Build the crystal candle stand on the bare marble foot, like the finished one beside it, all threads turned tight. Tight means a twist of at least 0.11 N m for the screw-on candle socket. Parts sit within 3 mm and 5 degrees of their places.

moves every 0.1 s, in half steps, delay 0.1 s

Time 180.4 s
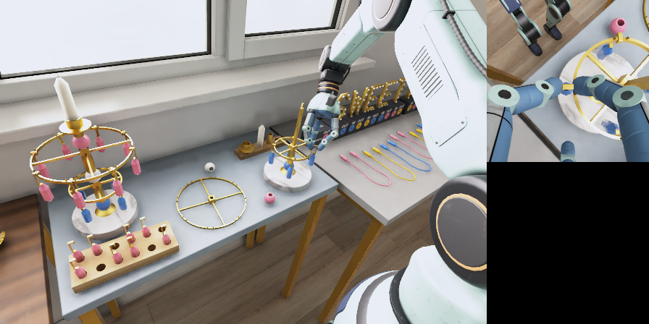C538 R563611414484580442421525556060t500486646i512507646m425543644e573513380

R496518502
R499516502
R500510500
hold
hold
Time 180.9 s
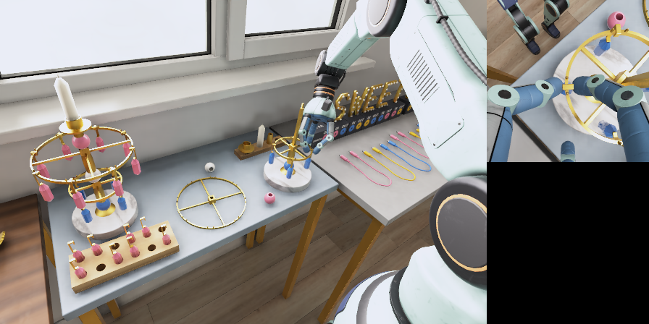C538 R562615415484580442421525556060t500486646i512507646m425543644e573515381

Rt500496500i503501500
Rt500497499
Rt500497499i502502500
Rt500497500i503502500
Rt500498501i502502500
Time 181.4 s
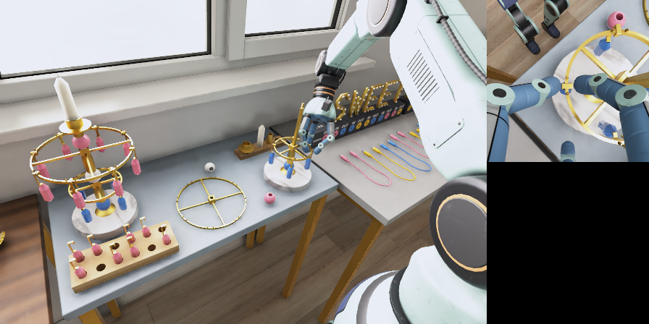C538 R562615415484580442421525556064t500483645i515508646m425543644e573515381

hold
Rt500500501
hold
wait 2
R500488500t500490500i509505500m515492502
R502474497503500499500
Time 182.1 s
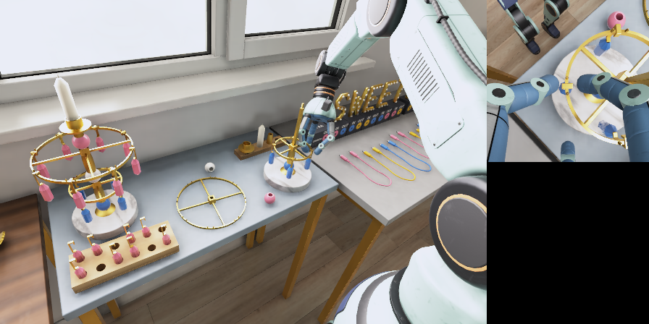C538 R562614415484580442421525556067t500479646i518510646m428542645e573514381

R507460486509498504500m513492501
R513448475519494508500m511493500
R508436457531488514500m511493500
R491432443541482518500m511494500
R448438459529482510500m511494500
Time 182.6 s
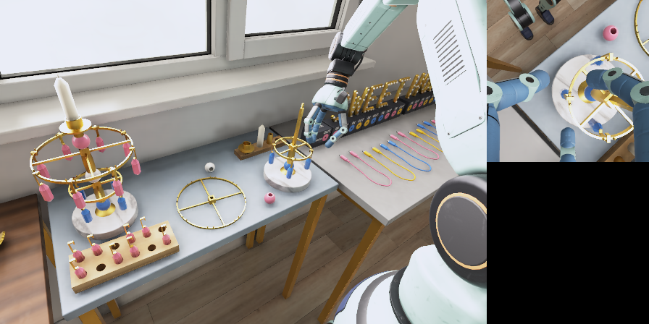C538 R563600406479589460415503552062t500471646i525514646m449529646e574490364

R407450487510486500500m511494500
R383462504503488495500m511494500
R377472505506490495500m511494500
R378494504515490496500t500501500i499500500m503502500
R382520506524492497500t500504499i494497498m503499500
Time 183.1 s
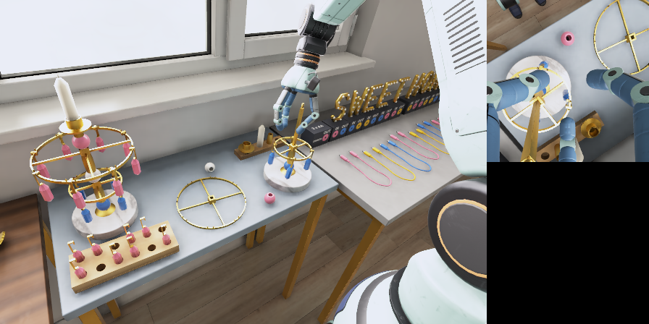C538 R534591405486594468409501542051t500471646i525514646m463522646e561485356

R389550509531496497500t500499500i500500501m504498500
R403572511537500499500t500499500i501501500m510494500
R412584512540500501500m510494500
R417588511542500502500i501500500m504498500
R419592512542502502500t500504499i495497498m502499499
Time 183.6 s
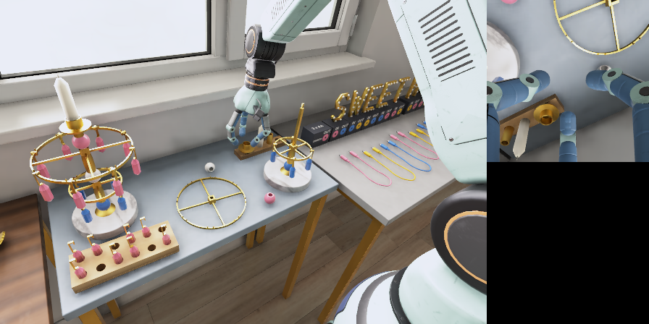C538 R507610409488599500409489539045t500472646i525515646m471517646e547489354

R422590512540502501500t500499500i501500500m504498500
R430578510535500502500t500501500i498499500m504498500
R442564506529500503500t500504499i495497498m507495498
R461546504522500503500t500499501i502501501m502499501
R477528501513500502500m500500501
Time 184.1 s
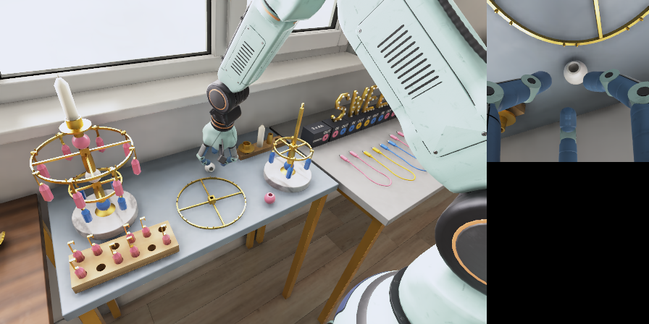C538 R490629412487595529409477534035t500475646i521512645m476514645e533500355

R492514502t500496501
R498506503
R501502503502500501500
hold
hold
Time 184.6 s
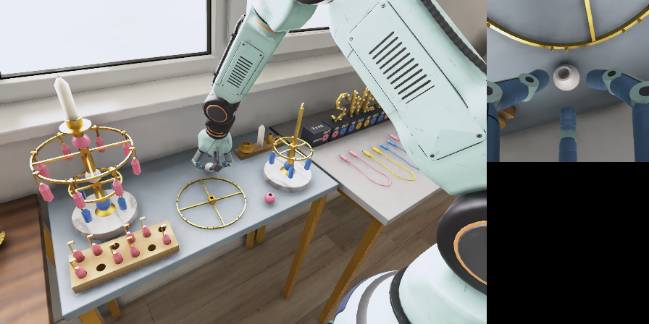C538 R489631412486594532409476534042t500471647i525514647m475515647e531501355

R500500500
hold
hold
hold
hold
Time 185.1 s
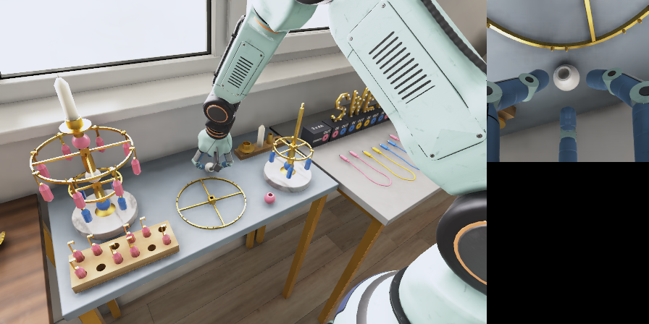C538 R489631412486594532409476534042t500471647i525514647m475515647e531501355

hold
hold
hold
hold
hold
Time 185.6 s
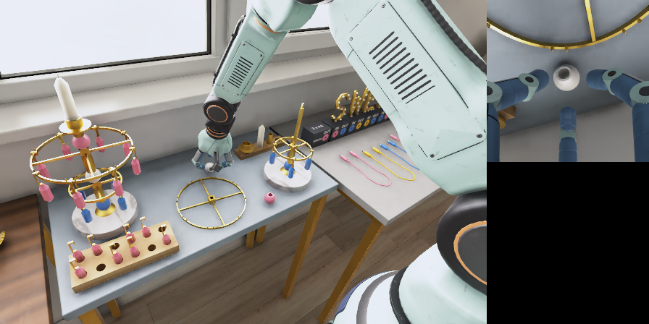C538 R489631412486594532409476534042t500471647i525514647m475515647e531501355

hold
hold
hold
hold
hold
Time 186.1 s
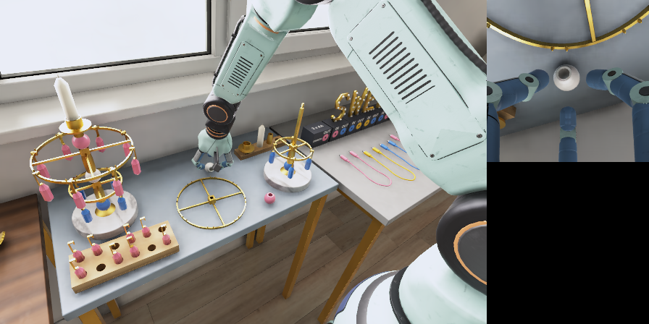C538 R489631412486594532409476534042t500471647i525514647m475515647e531501355

hold
hold
hold
hold
hold
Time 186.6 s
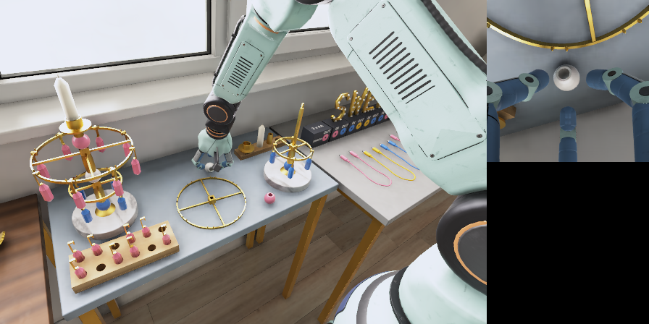C538 R489631412486594532409476534042t500471647i525514647m475515647e531501355

R501508503t500505500i496497500m505497500
R500516507i495497500
R498526513500498500500t500505500m505497500
R497534515t500505500i495497500m505497500
R496532512t500505500i495497500m505497500
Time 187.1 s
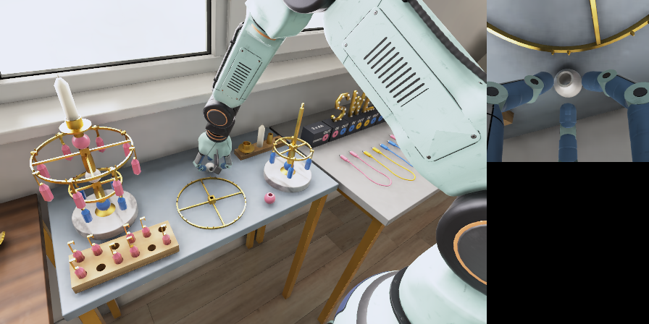C538 R488636415486594531409476533030t500477647i520511647m480512647e530506358

R497522508t500505500i495497500m505497500
Rt500505500i499500500m502499499
Rt500502499i496498498m507496497
Rt500504498i492494496m513492494
R501506498t500507496i488492494m517490492
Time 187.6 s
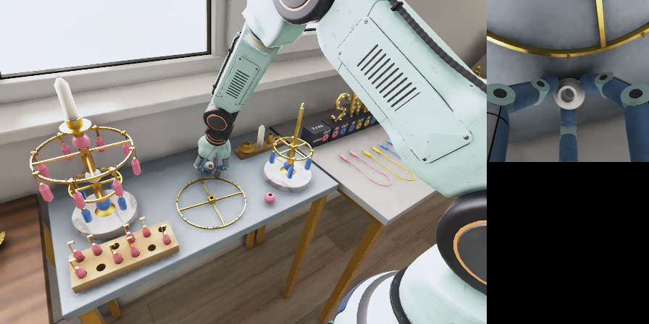C538 R488638416486594532409475533027t500481647i518511647m479513648e529508359

Ri488492494
Ri488493494m515491493
hold
hold
R505494493
R507482490
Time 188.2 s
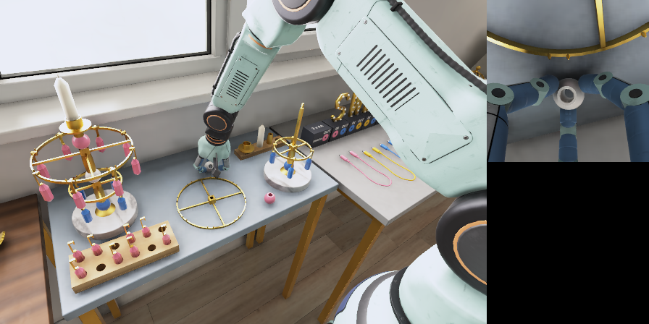C538 R488638416486594532409475533026t500481646i517510646m479512647e529508359

R504474491t500506498i490496496m513493495
R503474492t500505498i491497497m511494495
R502484494m512494495
R499492497
hold
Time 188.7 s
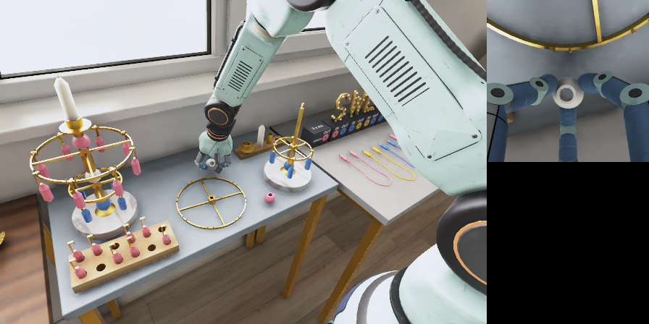C538 R489633414486594532409476533026t500480646i518510647m480512647e531503357

hold
hold
R502500501497506498500
R503500502491516496500
R507500505485530494500
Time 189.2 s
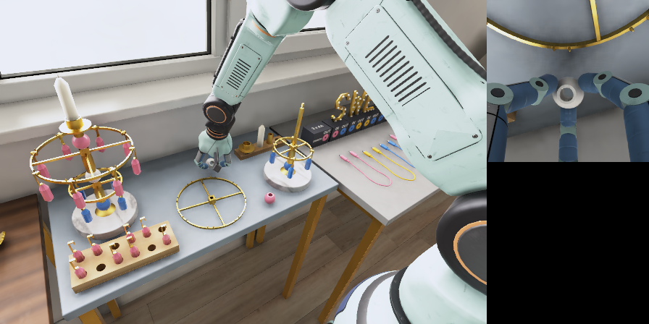C538 R489633414489595529410478539026t500480646i518510647m480512647e531504357

R509498508477542494500
R512498511469556496500
R514500515462564498500i490498496m512493495
R516500516459570503500t500506497i489497495m513493494
R518500517460570509500t500507497i488497495m514492494
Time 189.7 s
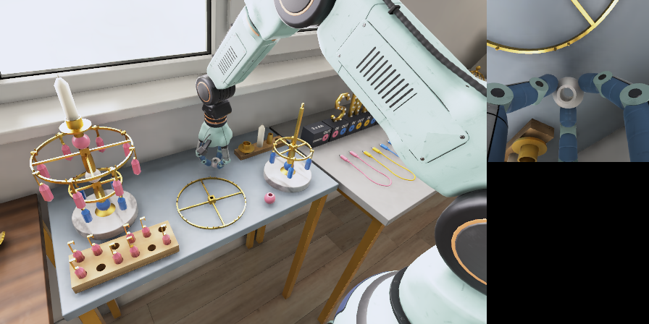C538 R493632416500600501444499583026t500481646i517510647m480512647e531512364

R517500514465562512500t500508497i487496495m515492493
R518502510471554514500
R514510505480538511500
R509518504490522508500t500506497i489496495m513493494
R503522502495510504500t500504498i491497496m512494495
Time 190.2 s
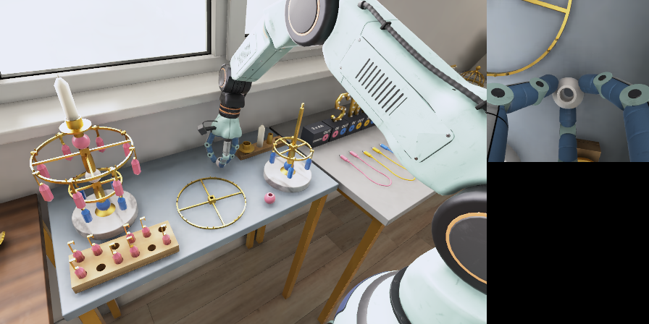C538 R496634418486597481482517597026t500481646i517510647m480512647e538519371

R502520501
R500514500
Rm513494494
R500502500
hold
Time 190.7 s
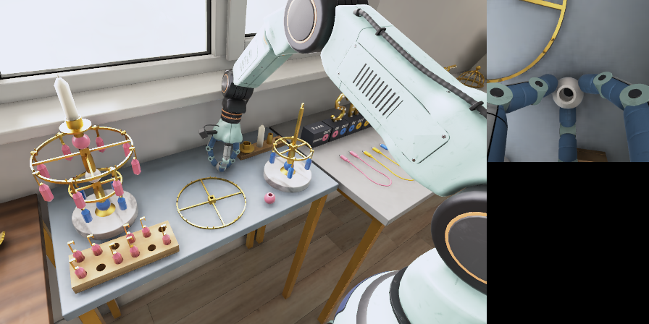C538 R496637418486597480483518597026t500480646i517510647m480512647e537521372

hold
Rt500503499i496499498m507497498
R500498500t500501500i499500500m500500501
Rt500498500i502501500m498501500
R500498500t500496500i503502500m497502499
R502492501t500489500i510506500m492505499
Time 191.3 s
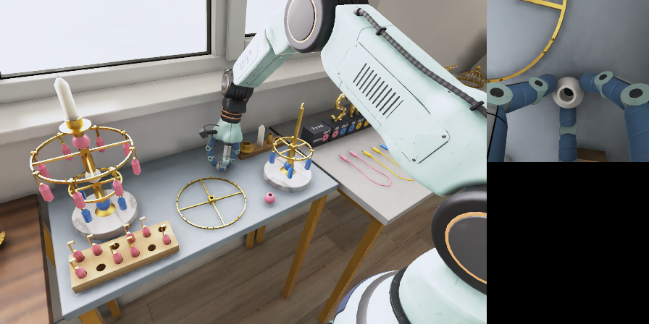C538 R496637418486597480483518597030t500479646i519511647m478513648e537521372

R504482505t500489500i510506500m492504499
R505470506m495503499
R505464506i503502500
R505466506
R504474505
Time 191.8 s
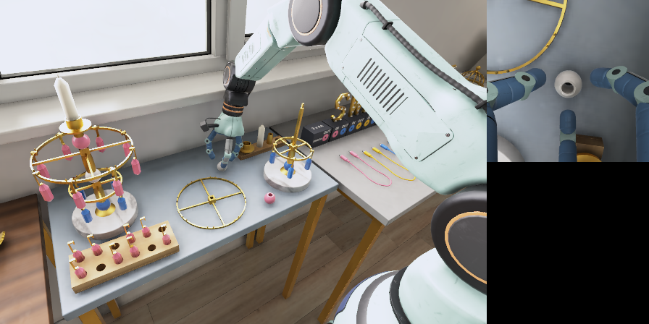C538 R497630419486597480483517597050t500467646i529517647m471517646e539517371

R502486504
hold
R500500500
hold
Rt500496500i504502499m497502500
R498500499501492498500
